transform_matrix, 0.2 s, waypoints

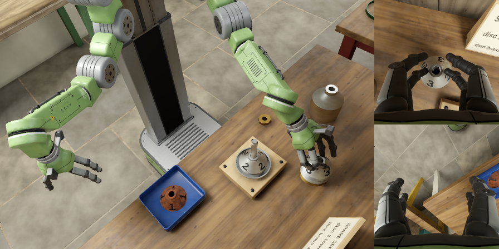R 299 -556 158, 0 0 -100, 59 81 0, 126, tips 18 -74 147, 18 74 147, -18 74 147, -18 -74 147. L 767 30 102, 62 15 -77, 24 -97 0, 35, tips 19 26 146, 18 -25 146, -18 -26 146, -18 25 146. Base. Camera 889 -472 943, -50 29 -81, 66 74 -14
right matrix: -0.809 0.588 -0.002 0.299 0.588 0.809 0.002 -0.556 0.003 0.000 -1.000 0.158; gripper: 0.126; thumb: 0.018 -0.074 0.147; index: 0.018 0.074 0.147; middle: -0.018 0.074 0.147; ring: -0.018 -0.074 0.147
left matrix: 0.744 0.238 0.625 0.767 0.183 -0.971 0.153 0.030 0.643 0.001 -0.766 0.102; gripper: 0.035; thumb: 0.019 0.026 0.146; index: 0.018 -0.025 0.146; middle: -0.018 -0.026 0.146; ring: -0.018 0.025 0.146
base: 0.000 0.000 0.000

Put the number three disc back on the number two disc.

right matrix: -0.809 0.588 -0.003 0.299 0.588 0.809 0.003 -0.556 0.004 0.000 -1.000 0.158
left matrix: 0.744 0.238 0.624 0.768 0.183 -0.971 0.153 0.031 0.643 0.001 -0.766 0.101; gripper: 0.024; thumb: 0.019 0.018 0.146; index: 0.018 -0.017 0.146; middle: -0.018 -0.019 0.146; ring: -0.018 0.018 0.146
